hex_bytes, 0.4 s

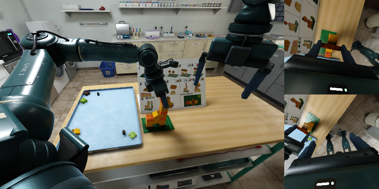R 218 168 265, 0 100 0, 84 0 -54, 110. L 93 304 374, 36 93 6, 15 0 -99, 63. Base. Camera 483, 0 59 81, 100 0 0

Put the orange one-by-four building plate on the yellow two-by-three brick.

8008008008008008000008268087A6800800800843800800800
